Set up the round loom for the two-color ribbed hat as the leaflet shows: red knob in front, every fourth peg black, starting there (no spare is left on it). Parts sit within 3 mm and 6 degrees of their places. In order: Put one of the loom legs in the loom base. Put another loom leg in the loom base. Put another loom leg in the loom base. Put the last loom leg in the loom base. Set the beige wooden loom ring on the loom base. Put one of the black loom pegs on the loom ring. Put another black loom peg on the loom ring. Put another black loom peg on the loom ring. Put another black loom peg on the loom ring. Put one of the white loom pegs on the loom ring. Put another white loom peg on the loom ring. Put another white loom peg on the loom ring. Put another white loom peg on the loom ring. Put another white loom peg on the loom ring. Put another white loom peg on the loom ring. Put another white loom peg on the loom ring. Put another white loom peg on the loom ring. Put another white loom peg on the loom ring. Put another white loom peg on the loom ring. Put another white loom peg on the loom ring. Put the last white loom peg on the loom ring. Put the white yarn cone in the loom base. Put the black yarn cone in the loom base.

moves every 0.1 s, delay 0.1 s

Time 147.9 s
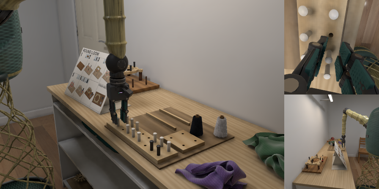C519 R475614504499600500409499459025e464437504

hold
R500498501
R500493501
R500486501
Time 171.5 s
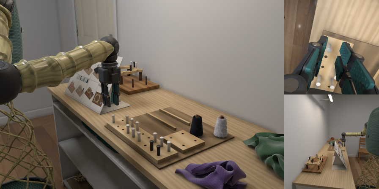C519 R465603520500600500582500557026e407549415

R500512500e498502500
R499503500
hold
hold
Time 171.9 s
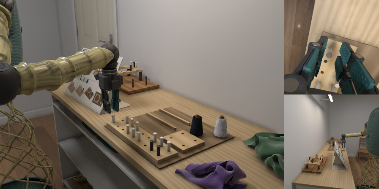C519 R465608519500600500582500557026e406550414

R501505500
R501511500
R500512500e499503501
R500510500e498505501
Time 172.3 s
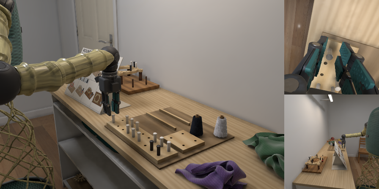C519 R466611519500600500582500557026e406550414

R500506500
hold
hold
R499499500500501500481
hold
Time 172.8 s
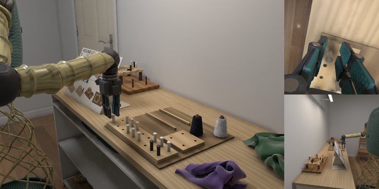C519 R466614519500600500582500557026e406551415

hold
R500500501
R500499501
R500493500
